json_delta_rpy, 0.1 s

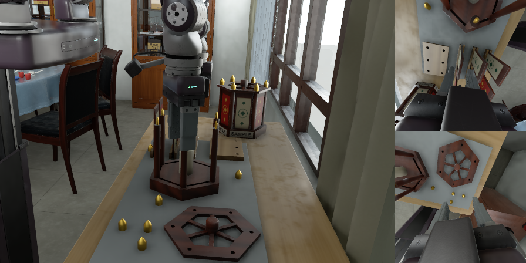R 431 -282 234, 1 0 -100, 44 -90 0, 58. L 424 169 191, 0 0 -100, -100 -1 0, 30. Base. Camera 497 -927 471, -5 94 -32, 100 7 4

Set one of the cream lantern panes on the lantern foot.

{"left": {"grip": 0.31}}
